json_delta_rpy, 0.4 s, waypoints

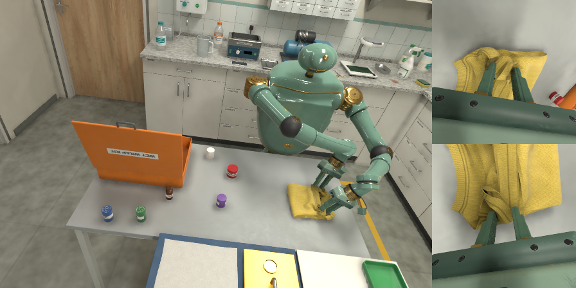R 419 103 48, 28 -35 -89, 4 -92 38, 28. L 561 98 48, -1 -48 -88, 7 -88 48, 28. Base. Camera 1334 -447 941, -79 3 -62, -4 99 11

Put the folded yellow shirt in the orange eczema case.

{"right": {"position": {"x": -1.3, "y": 24.6, "z": 5.2}, "rotation": {"roll": 8.9, "pitch": 0.1, "yaw": 0.1}, "grip": 0.34}, "left": {"position": {"x": -1.7, "y": 24.2, "z": 4.1}, "rotation": {"roll": 9.1, "pitch": -0.3, "yaw": 0.0}, "grip": 0.34}, "base": {"forward": 0.0, "left": 0.2, "turn_left": 0.0}}
